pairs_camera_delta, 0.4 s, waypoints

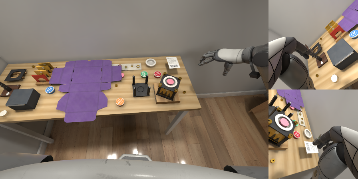R 400 -106 634, 8 34 94, -79 -55 26, 104, tips 9 -10 133, 25 112 135, 7 113 135, -11 113 131. L -707 87 503, -23 44 87, 11 90 -42, 104, tips 9 10 133, 26 -112 135, 6 -113 135, -11 -43 79. Base. Head 3 56. Camera 1512, 0 -56 -83

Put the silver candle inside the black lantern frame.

R: index index_x=+0 index_y=+0 index_z=+0 ring ring_x=+0 ring_y=+0 ring_z=+0 | L: position x=-5 y=+0 z=+10 rotation rx=+0.0 ry=+0.1 rz=+0.2 grip=-6 thumb thumb_x=+1 thumb_y=-7 thumb_z=+1 index index_x=+0 index_y=+6 index_z=+1 middle middle_x=+0 middle_y=+5 middle_z=+0 ring ring_x=+0 ring_y=-1 ring_z=-8 | head pan=+0.1 tilt=-0.1
